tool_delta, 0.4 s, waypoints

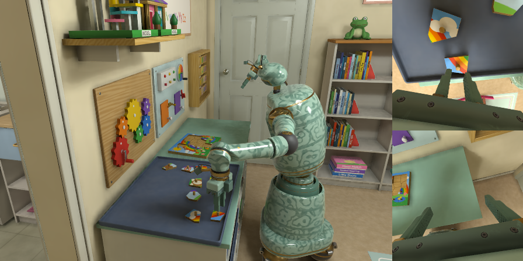R 334 388 1992, -54 83 14, 25 0 97, 110. L 80 625 887, 0 100 -1, 56 1 83, 26. Base. Camera 686, 0 34 94, 100 1 0

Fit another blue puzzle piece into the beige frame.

R500500500 L506500532500500499500 B500500500
